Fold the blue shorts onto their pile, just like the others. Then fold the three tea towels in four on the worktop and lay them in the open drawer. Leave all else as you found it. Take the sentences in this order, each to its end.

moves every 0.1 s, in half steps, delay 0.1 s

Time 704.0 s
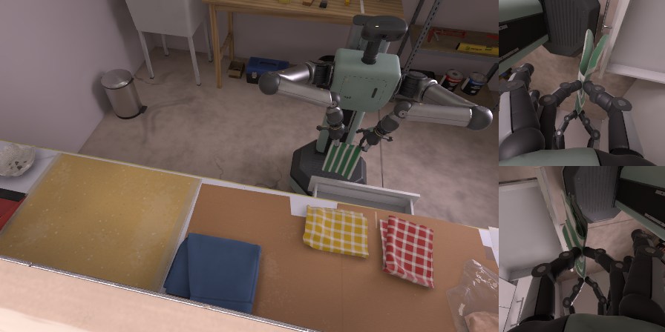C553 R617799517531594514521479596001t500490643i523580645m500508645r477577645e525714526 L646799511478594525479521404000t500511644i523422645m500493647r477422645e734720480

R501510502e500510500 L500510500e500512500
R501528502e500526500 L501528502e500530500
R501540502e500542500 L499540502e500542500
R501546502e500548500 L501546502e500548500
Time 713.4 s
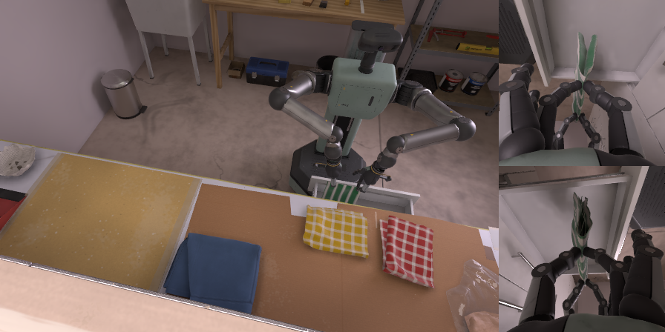C553 R608813467523597494522501598001t500490643i523580645m500508645r477577645e535725517 L636813461477597504478499402000t500511644i523422645m500493646r477422645e724731477

R513442544507500496500e492468521 L512444547508500500500
R514446546507500496500 L512446547509500502500e517466516
R512454549507500496500 L512452547509500502500e518460520
R511462551507500496500 L513460550508500500500e518468518
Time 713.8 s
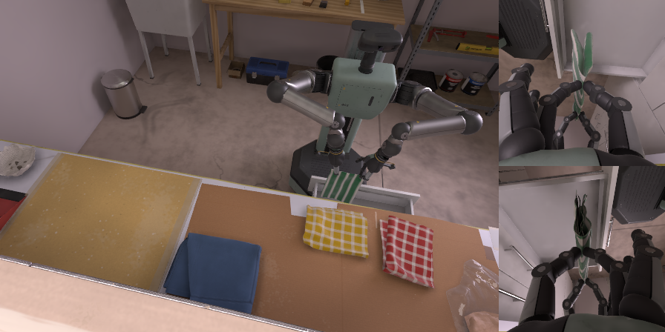C553 R611803476525597498522496597001t500490643i523580645m500508645r477577645e534720520 L639803470476597509479504402000t500511644i523422645m500493646r477422645e727726479

R513472550507500496500 L511474553508500500500
R513482552510500497500 L512484555510500499500
R514492556511500495500 L515492558513500500500
R515496564513500494500 L514496563513500500500
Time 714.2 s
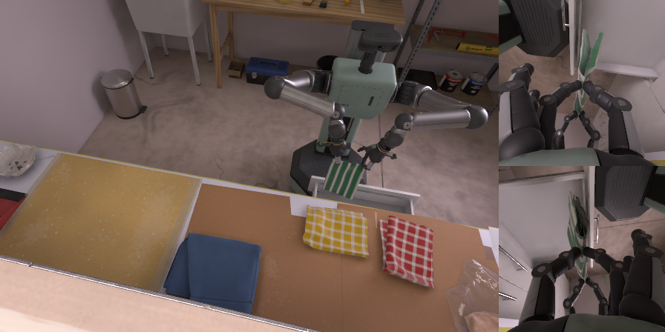C553 R614798487528596504522490597001t500490643i523580645m500508645r477577645e531718524 L642798481477596516479511403000t500511644i523422645m500493647r477422645e732722482

R513496567513500494500 L513496565513500500500
R513496567513500494500 L516498568515500500500
R515498564511500495500 L515498564515500500500
R514502561511500495500e488506510 L514502561513500500500
